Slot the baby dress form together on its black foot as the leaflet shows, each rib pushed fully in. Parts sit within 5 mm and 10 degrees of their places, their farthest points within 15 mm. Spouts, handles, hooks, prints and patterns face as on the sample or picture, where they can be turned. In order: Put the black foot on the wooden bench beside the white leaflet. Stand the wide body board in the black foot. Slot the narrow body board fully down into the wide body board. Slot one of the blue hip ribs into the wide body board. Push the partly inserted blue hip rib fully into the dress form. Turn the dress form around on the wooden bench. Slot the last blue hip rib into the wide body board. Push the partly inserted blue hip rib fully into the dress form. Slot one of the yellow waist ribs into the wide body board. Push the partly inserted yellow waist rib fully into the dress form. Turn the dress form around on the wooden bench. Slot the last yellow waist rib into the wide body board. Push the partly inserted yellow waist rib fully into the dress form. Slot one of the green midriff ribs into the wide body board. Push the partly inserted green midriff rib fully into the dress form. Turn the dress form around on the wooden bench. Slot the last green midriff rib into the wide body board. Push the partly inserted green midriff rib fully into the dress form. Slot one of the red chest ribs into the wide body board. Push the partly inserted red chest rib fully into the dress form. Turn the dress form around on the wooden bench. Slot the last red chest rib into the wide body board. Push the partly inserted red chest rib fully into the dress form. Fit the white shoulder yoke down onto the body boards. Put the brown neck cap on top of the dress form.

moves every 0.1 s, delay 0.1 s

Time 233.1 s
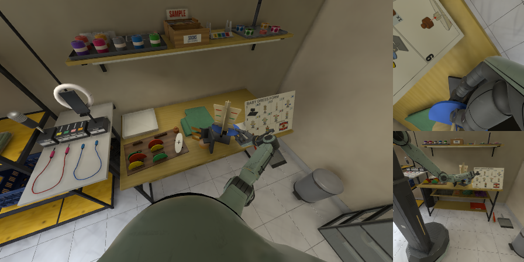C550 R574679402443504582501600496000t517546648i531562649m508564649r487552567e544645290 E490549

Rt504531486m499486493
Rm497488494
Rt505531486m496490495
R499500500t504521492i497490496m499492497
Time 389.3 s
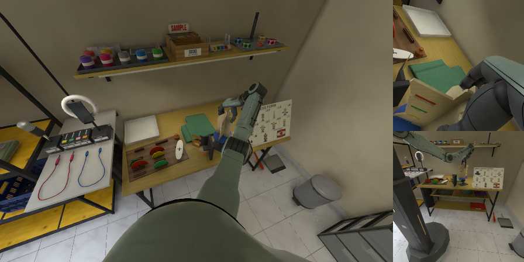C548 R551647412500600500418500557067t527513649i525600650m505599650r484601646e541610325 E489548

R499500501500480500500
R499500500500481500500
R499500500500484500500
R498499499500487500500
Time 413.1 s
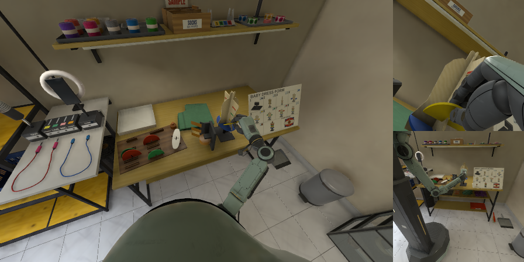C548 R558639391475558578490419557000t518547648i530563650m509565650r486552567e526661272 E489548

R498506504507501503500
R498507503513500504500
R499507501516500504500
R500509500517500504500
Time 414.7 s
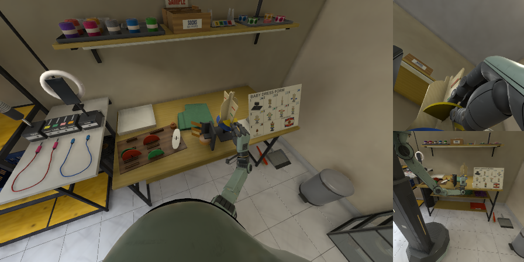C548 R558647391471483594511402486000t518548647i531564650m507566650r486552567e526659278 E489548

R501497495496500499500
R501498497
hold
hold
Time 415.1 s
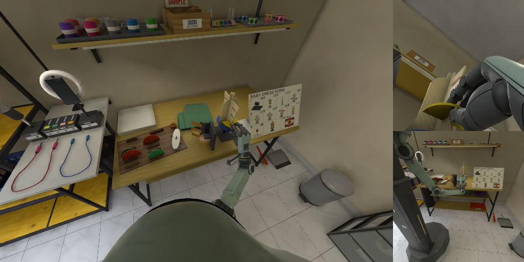C548 R558646390471487595510401490000t519547648i533563649m507566650r486552567e525660276 E489548

Rt505524490i495488494m500488494
Rt502508497i498496498m500496498
Rt500499500i501500500m499500500
Ri501500500m499501500
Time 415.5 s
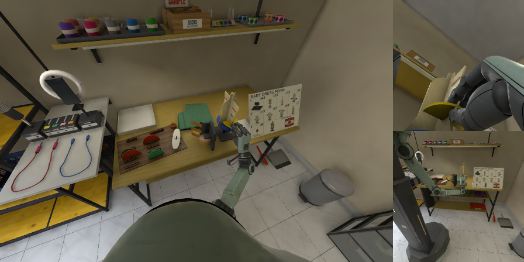C548 R558646390471487595510401489001t519545648i532564650m508566650r486552567e525660275 E489548

R500499499i500501500
Rt500500499i500501500m500501500
Rt500498500i500503500m500503500
Rt501496500i500507500m500505500r500498504
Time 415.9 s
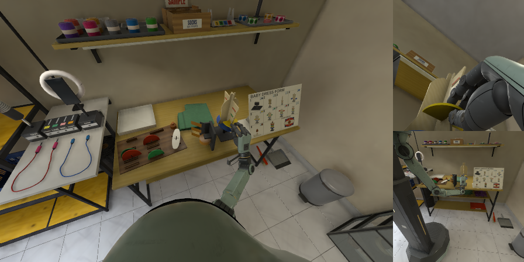C548 R558646389471487595511401489004t518543648i533565650m507568650r486552567e525660275 E489548

Rt501495500i499507500r500497507
Rt501497500i498505500m501502500r500497508
R500500498t500500501r500499507
R502501491r500499505
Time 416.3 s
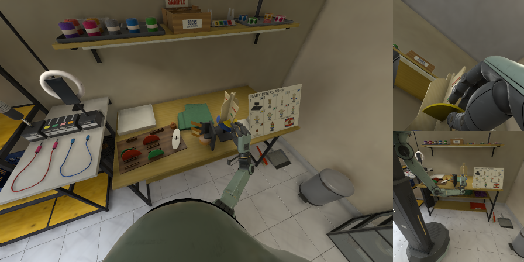C548 R558646389471487595511401489014t519539648i531572650m508572650r486549576e525660275 E489548

R504501483498500498500r500500504
R503497476495502495500
R501494472493504492500
R497492476492505489500
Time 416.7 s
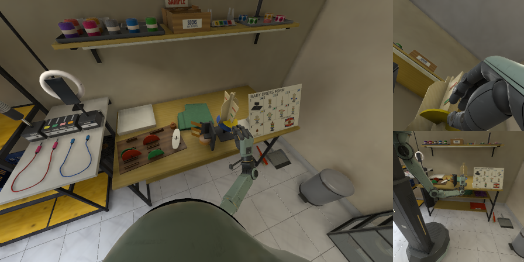C548 R559645380473495596503400496012t519540649i531572650m508572650r486549579e521664265 E489548

R494490484490505487500
R491490492489506486500
R489490496489506486500
R489490499490506487500
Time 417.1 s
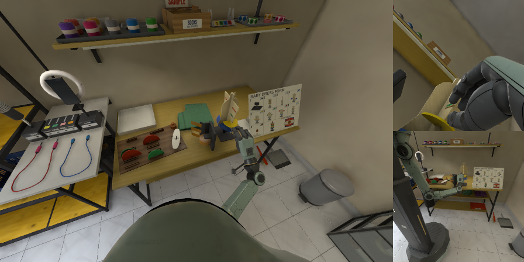C548 R556642375483516597483402513012t519540649i531572650m508572650r486549579e514667257 E489548

R489489500490507487500
R488490502490507486500
R487491503490507486500
R487491505490507486500
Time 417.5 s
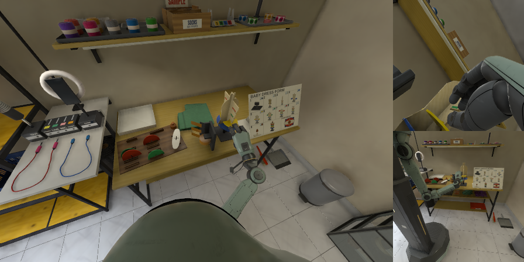C548 R552638376499533594466411531012t519540649i531572650m508572650r486549579e510668254 E489548

R487491506490507486500
R486492506490507486500
R487493507491508486500
R487493508491508485500
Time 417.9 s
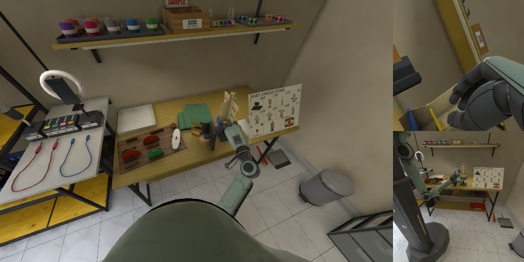C548 R547635378518545587453426548012t519540649i531572650m508572650r486549579e508668254 E489548

R487493509491508485500
R488494510491508486500
R488496510491509486500
R488496511492509486500
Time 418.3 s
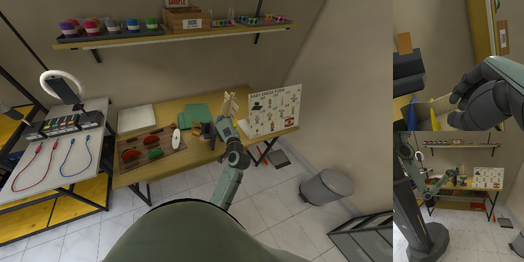C548 R542633382539551577446445564012t519540649i531572650m508572650r486549579e507668258 E489548

R488497511492509486500
R489498512492510486500
R490500513492510486500
R492503515492510486500
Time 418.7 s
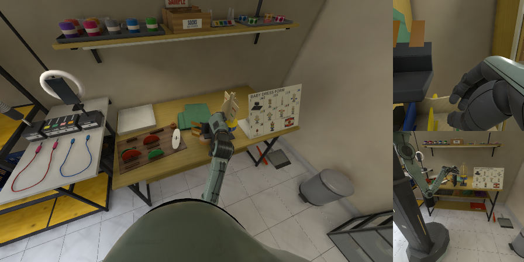C548 R538632387560549564446465577012t519540649i531572650m508572650r486549579e505666265 E489548

R494506516492510487500
R498509515493508489500
R503512514495505491500
R504509509497503495500
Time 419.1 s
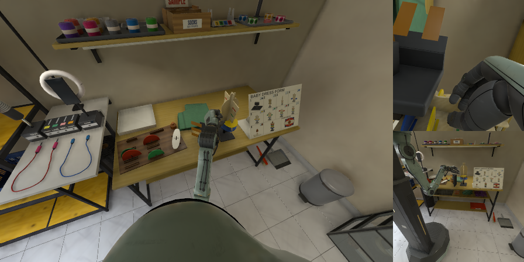C548 R538636393575543551452482586012t519540649i531572650m508572650r486549579e503665271 E489548

R502503504499501498500
hold
hold
hold
Rt500495501i500508502m500503501
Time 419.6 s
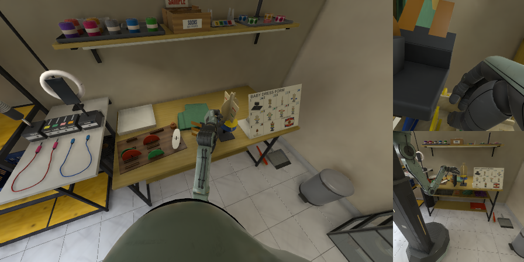C548 R538636394576542550452484586012t519540649i531572650m508572650r486549579e503665272 E489548

Rt500472503i501533501m500520502r500500510
Rt499444496i501561490m500550496r498518539
Rt500429481i497564481m498568484r496567554
Rt499445477i496549477m497558479r496597534
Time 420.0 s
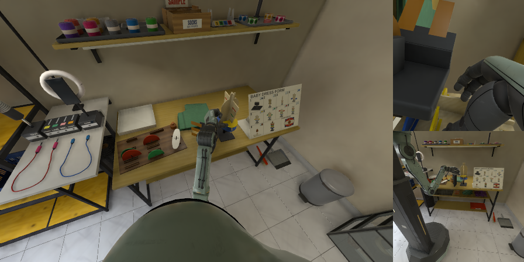C548 R538636394576542550452484586115t519488647i531629643m508619647r484567621e503665272 E489548

Rt499468479i496525484m497532483r500583505
Rt501488489i498511491m498513491r501543489
Rt501496495m499507494r501517492
Rm500505496r500509495
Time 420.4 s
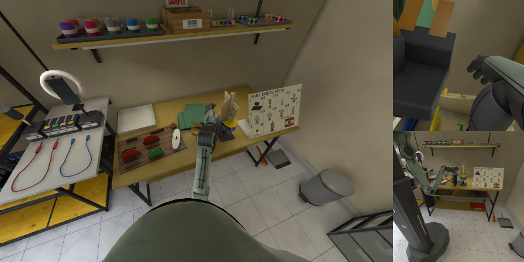C548 R538636394576542550452484586115t519457626i527655626m505653629r484651626e503665272 E489548

Rt500501500i500500501m500500501r500503499
R504503502t500505503i500496504m500495505r500497504
R510506505t500507508i500493508m500491509r500492508
R514507508t500510509i500490509m500489509r500490509
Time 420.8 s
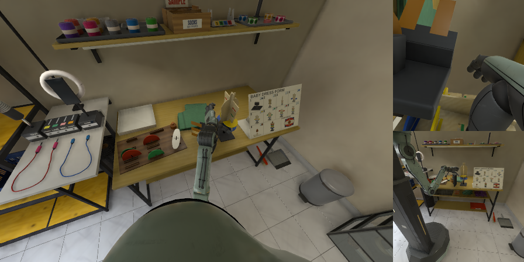C548 R541638396576542550452484586115t519462631i527650632m505648634r484649629e504665272 E489548

R516507509t500511509i500489509m500489509r500489509
R516509510t500512508i500489509m500490508r500489508
R515509510i500494504m500495504r500495504
R514508509i500494504m500496503r500496503
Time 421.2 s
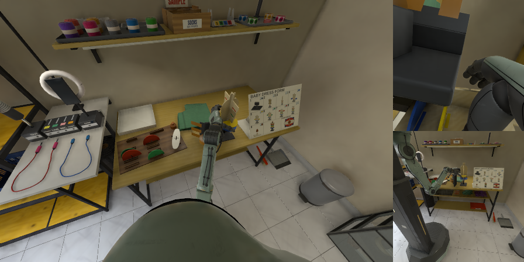C548 R547641400576542550452484586115t519474640i527639641m505638643r484638638e506664274 E489548

R513506508t500502501r500498502
R507503503501499501500t500502501i500493505m500494504r500494504
R501500496502498501500t500505503i500491506m500492505r500492505
R499499494502498500500t500507504i500489506m500490505r500489505
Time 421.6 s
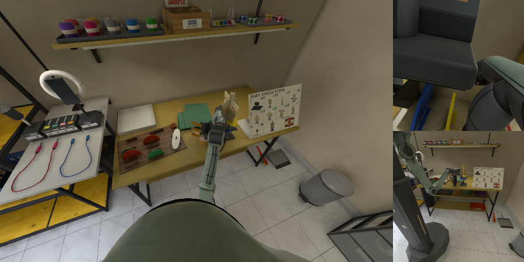C548 R551643401575542551451482586115t519478643i527632646m505632647r484633642e507664274 E489548

Rt500508504i500489504m500489503r500499500
Rt500509504i500489502m500489501
R499500502500499501500t500510503i500491501m500490500
R498500502501498501500t500509502i500491500m500490500
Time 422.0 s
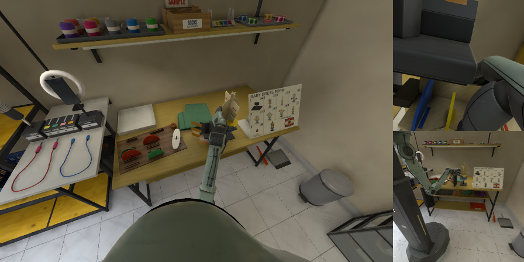C548 R550643401574542553450481585111t519488648i527618650m505618649r484632642e507664273 E489548

R498500502t501497499i500491500m500490500
R499500502501499500500i500490500m500489500r500501500
R499500502501498500500i500490500m500489500
R500500501501498501500i500489500m500489500
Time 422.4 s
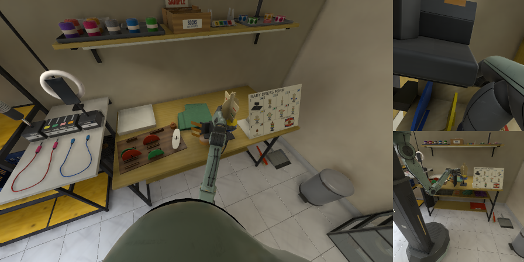C548 R550643401572541555448480583100t520486647i527606650m505605649r484633642e507664273 E489548

R500499500501498501500t500499500i500489500m500489500
R500499500502498500500i500489500m500493500
R500500500502498500500i500489500m500502500
R500500500501498501500t500508502i500499500m500501500r500499500
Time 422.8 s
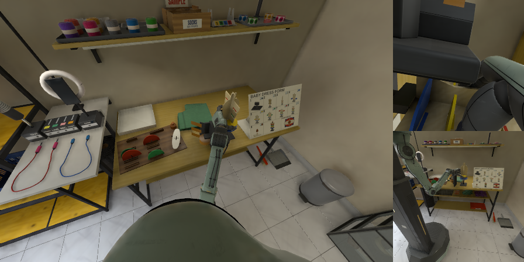C548 R549642402570541558446478581093t520483646i527594650m505597650r484633642e508664272 E489548

R501500500501497501500t500520505i500495500m500497500r500497501
Rt501532505i500488498m500491499r500496501
R500500500501498500500t501534504i500482497m500490498r500496501
Rt501525502i500481496m500491498r500497501
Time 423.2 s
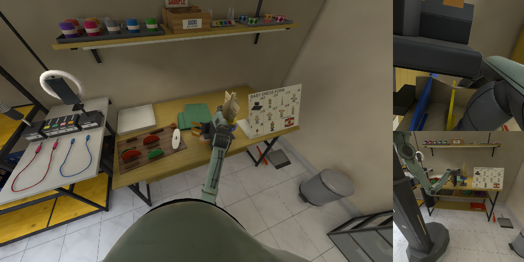C548 R549642402568540561443476579069t520505651i527592650m505594649r484629643e508664272 E489548

R500500499t501523500i500477495m500486497
Rm500487498
Rt501520500i499481496m500489498r500499501
Rt501510501i499493499m500497499r500499500
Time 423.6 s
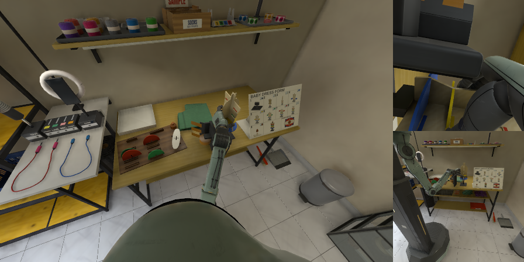C548 R549642402568540561443476579065t519505651i528588649m505590649r484628644e508664272 E489548

Rt501501500i500503500m500502500r500501500
Rt501500500m500503500r500502499
Rt501500501i500503500m500503500
Rt500500501m500502500r500502498
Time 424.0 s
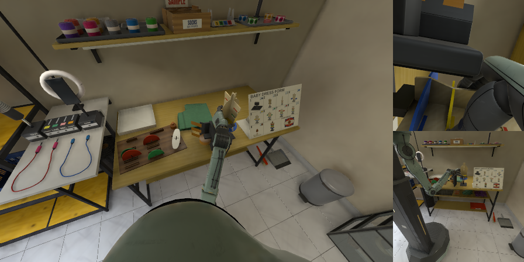C548 R549642402568540561443476579070t519503651i527592649m505594649r484629643e508664272 E489548

Rt500499500i500502500m500502500r500503498
Rt500494499i500507500m500506500r500506496
Rt501487497i500510500m500510500
Rt501487497i500512500m500512500r500504499
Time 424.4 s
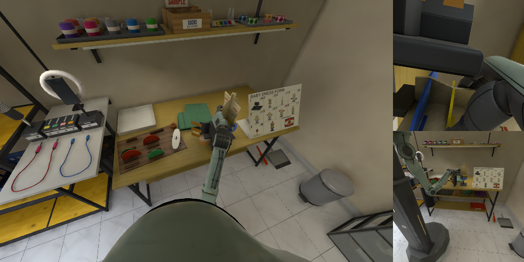C548 R549642402568540562443476579082t519497650i527598650m505600649r484634640e508664272 E489548

Ri500511501m500512501r500501501
Rt500497499i500511500m500509500r500499502
Ri500507500m500505500
Rt500501500r500498501
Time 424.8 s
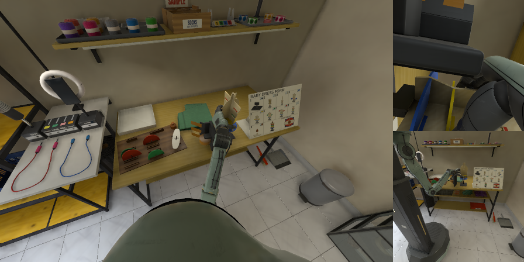C548 R549643402568540562443476579103t520490648i527612650m505613650r484634641e508664272 E489548

Rt500502500r500497501
Rr500497502
Rt500502500r500497502
R496498497t500502500r500497502
R491495492t500503500
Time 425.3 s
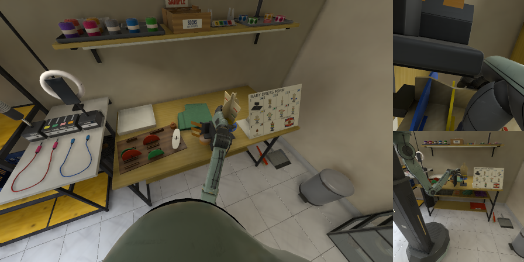C548 R549642402568540562443476579101t520493648i527613650m505613650r484630643e508664272 E489548

R488493489r500497501
R487492488t500503500r500497501
R487492488r500497501
R488493489t500503500r500497501
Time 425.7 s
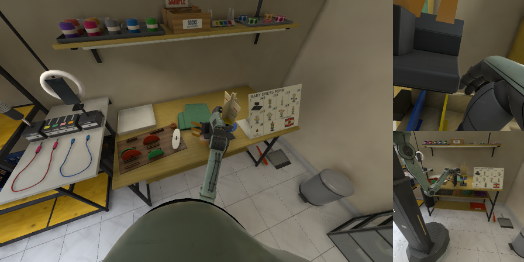C548 R543639397568540562443476578097t520496648i527613650m505613650r484627645e506666268 E489548

R488493489r500497501
R488492489t500503500r500497501
R492495492r500497500
R497498497r500497500
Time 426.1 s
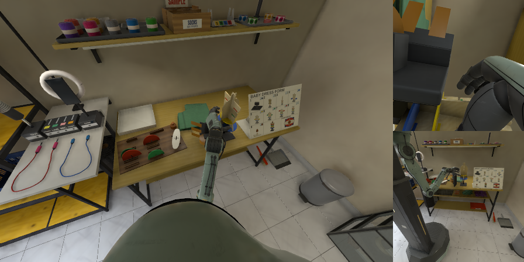C548 R539636392568540562443476579094t520499648i527613650m505613650r484623646e504666266 E489548

Rr500497500
Rr500498500
Rr500498500
Rt499499500i500501500r500498500
Rt499496500i501505500m501503500r499488501
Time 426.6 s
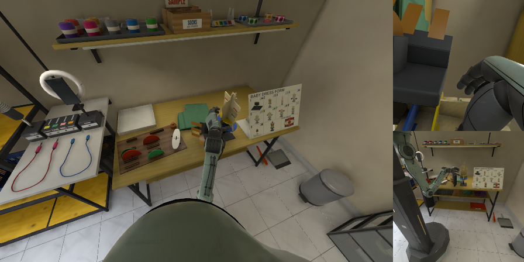C548 R539636392568540562443476579094t520500648i527613650m505613650r484620645e504666266 E489548

Rt500491500i502509500m502507500r500456489
Rt500489499i503509500m502511500r502432456
Ri502504500m502510500r503447443
Rt500496499i501503499r502476449
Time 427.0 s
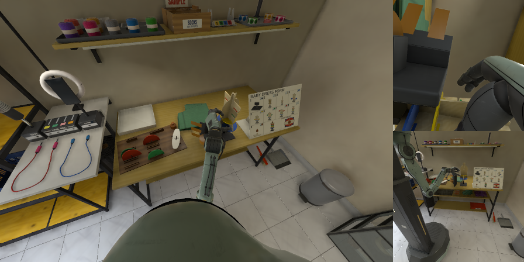C548 R539636392568540562443476579115t519489648i530623650m507623650r485552606e504666266 E489548

Rr501496475
Rr500499490
hold
hold
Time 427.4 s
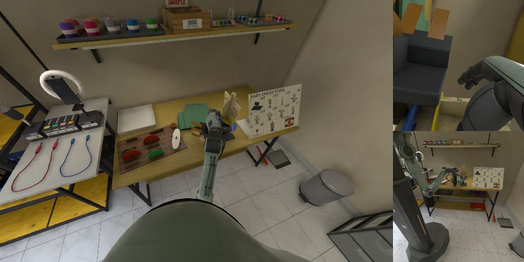C548 R539636392568540562443476579115t519487647i530625649m508626650r486548580e504666266 E489548

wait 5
R489495497498500503500t500507501i500495501m500498500
R477489493496499505500t500510501i500491501m500494500
R466484490493499507500t500513501i500489501m500491500
R459483487491499509500t500511500i500489500m500489500
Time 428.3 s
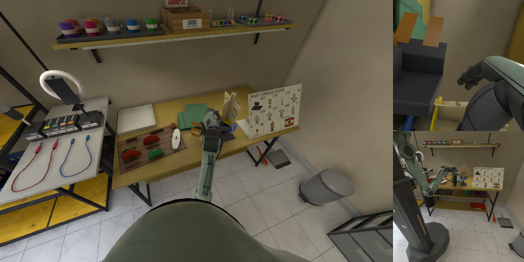C548 R532633390565546560443476579105t520495648i530618650m508622650r486548580e503665269 E489548

R455484486491499511500t500511500i500490500m500489500
R452488486490500512500t500511500i500489500m500489500
R451493485489500512500t500511500i500489500m500489500
R451496485489500513500t500511500i500489500m500489500
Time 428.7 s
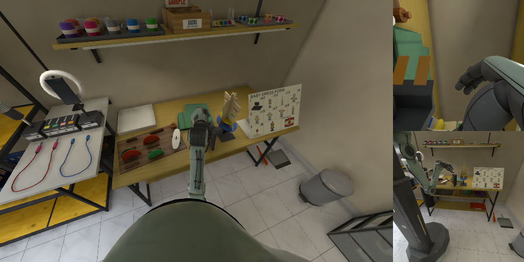C548 R511628384556564553446479582077t520509649i530604650m508608650r486548580e498662279 E489548

R451500485489500513500t500511500i500489500m500489500
R451504486489500513500t500510500i500489500m500489500
R452507486489500514500t500509500i500489500m500489500
R453509487490500514500t500508500i500489500m500489500
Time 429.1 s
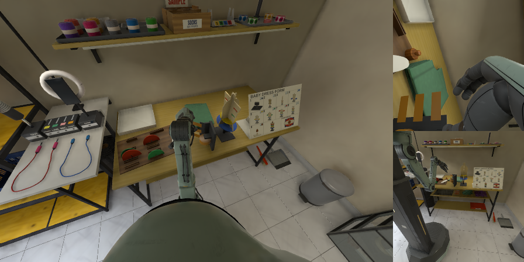C548 R489629377542581542450482585050t520522649i530590650m508594650r486548580e491659286 E489548

R453512487490500513500t500509500i500489500m500489500
R453514487489500513500t500509500i500489500m500489500
R454516487489500513500t500509500i500494500m500489500
R455518488489500513500t500508500i500495500m500495500
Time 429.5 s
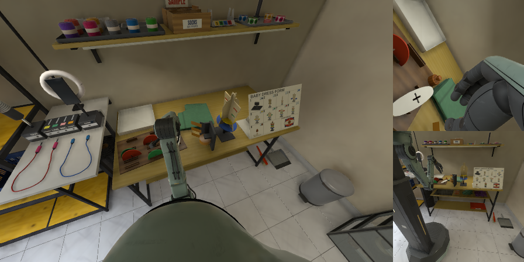C548 R468635370525593528454486588026t520532649i530576650m508580650r486548580e484658287 E489548

R455519488489500512500t500503500m500495500
R457521489490500512500t500503500
R460525490490500511500t500503499i500497499m500497499r500500499
R465527491491500510500t500501500i500499500m500499500
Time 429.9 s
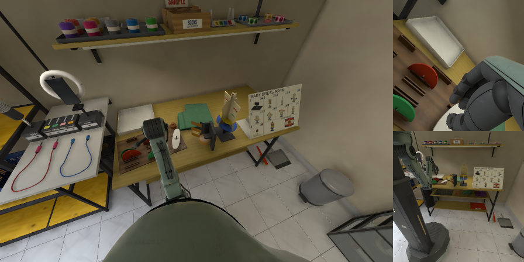C548 R448645364508599513456492590016t520538649i530573650m508574650r486548580e481658284 E489548

R474525493494501508500t500502500i500499500m500499500
R484521495496501506500t500505498i500498499m500497499r500500498
R492513497t500501500i501500500m500499500r501500500
Rt500499500i500501500m500501500r500500501
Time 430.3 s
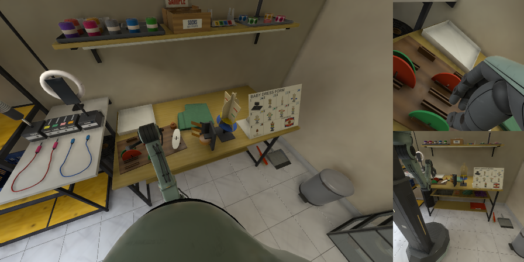C548 R437655361499600503458496591009t520542648i530571649m508571649r486548579e481660280 E489548

hold
Ri500501500
R500501500
R501509500500499500500
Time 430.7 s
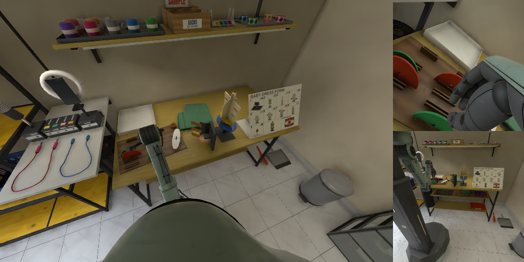C548 R437656361498600504457496590013t520540648i531572650m508573649r486548580e481660279 E489548

R501518500
R501524500
R500524500
R500520500500500500500
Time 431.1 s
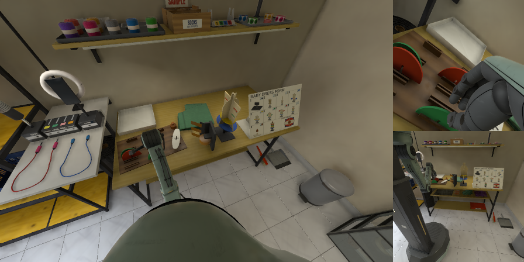C548 R437665361498600503457496590013t520540648i531572650m508573649r486548580e484663274 E489548

R500515500
R501509500
hold
R500500500
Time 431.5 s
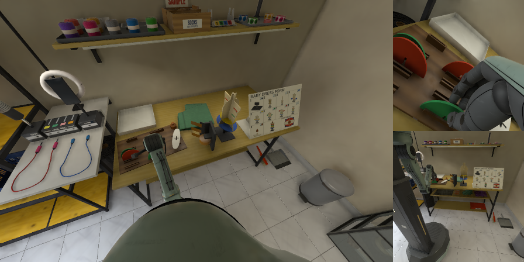C548 R437669361498600503457496590013t520540648i531572650m508573649r486548580e485664272 E489548

Ri500499500m500499500
Rt500504500i500496500m500496500
hold
Ri500495500m500496500
Rt500503500i500495500m500496500
Rt500503500i500495500m500496500
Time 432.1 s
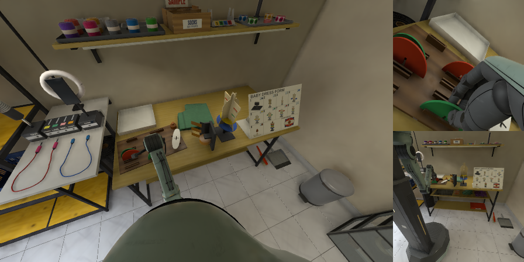C548 R437669361498600503457496590004t520544648i531567650m508568650r486548580e485664272 E489548

Ri500495500m500496500
Rt500498500i499500500m500495500
Rt500506498i499497498m500498498r500500499
Rt502520493i498491496m499493496r500500497
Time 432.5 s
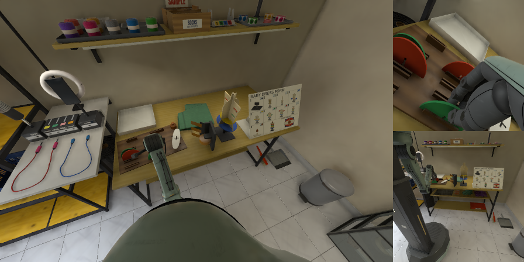C548 R437669361498600503457496590002t520543649i531565650m508564650r486548580e485664272 E489548

Rt504532487i497486494m499489493r500500496
Rt504532486i496484494m499487493
R500499500i496484493m499486492r500500496
R500494500i497483492
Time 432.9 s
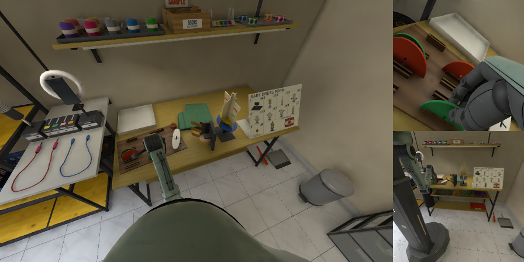C548 R437669361498600503457496590000t520547648i530564650m508565649r486548576e485664272 E489548

R500488500r500500497
R500482500i496484493r500501497
R500478500
R500478500m499486493r500501497
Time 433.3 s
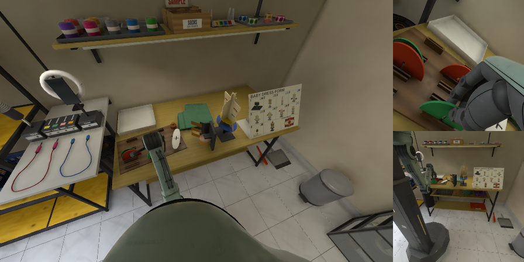C548 R437663361498600503457496590000t520547648i531564650m508565649r486549572e483662276 E489548

R500481500
R500489500i497483492r500501497
R500496500
hold
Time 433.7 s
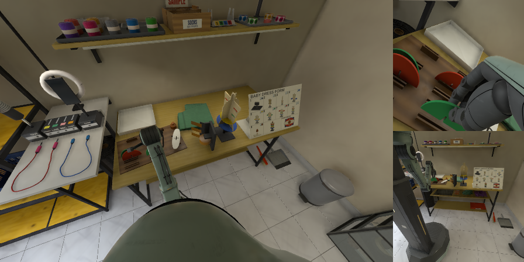C548 R437656361498600503457496590000t520547648i531564650m507564649r486550569e482661279 E489548

Rr500502499
R501498500
R506489500501499501500
R513479501503498502500
